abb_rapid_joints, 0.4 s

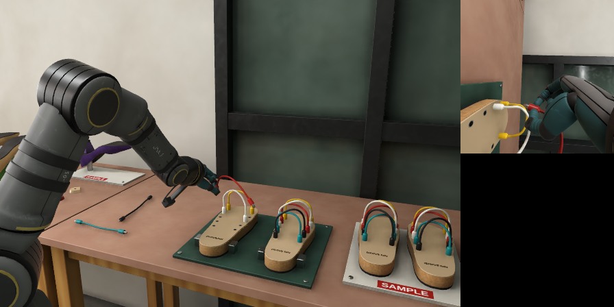R joints 46 24 43 114 13 -22 -75, 608 -79 115, 55 -49 -67, 80 52 28, 1, tips 15 28 91, 16 45 92, 5 37 53. Torso joints 428. Base. Camera -234 -469 454, 89 38 -26, 39 -92 -1
MoveAbsJ [46.3,24.0,43.0,114.5,13.2,-21.7,-75.2], vmax, fine, tool0;
g_MoveTo 0.9;
Set_thumb [14.6,28.0,90.5];
Set_index [15.7,45.5,92.0];
Set_middle [5.4,37.5,52.6];
Set_torso [428.4];
Set_base [0.0,0.0,0.0];

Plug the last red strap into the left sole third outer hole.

MoveAbsJ [33.0,27.8,30.5,115.2,20.6,-30.2,-91.4], vmax, fine, tool0;
g_MoveTo 0.0;
Set_thumb [18.6,53.1,73.6];
Set_index [21.6,23.4,73.1];
Set_middle [5.4,37.5,52.5];
Set_base [-0.2,-0.2,0.0];
